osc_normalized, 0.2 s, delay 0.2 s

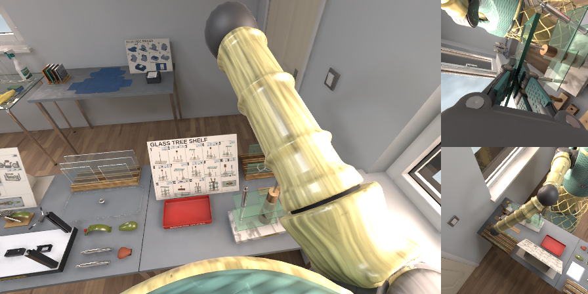R 549 -471 381, -91 32 -27, 27 -6 -96, 6. Base. Head -23 45. Camera 126 -32 894, 65 -27 -71, -38 -92 0

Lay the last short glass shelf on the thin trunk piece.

[-0.185, 0.057, -0.022, 0.015, 0.132, 0.088, 1.00, 0.000, 0.000, 0.000, 0.000, 0.000]
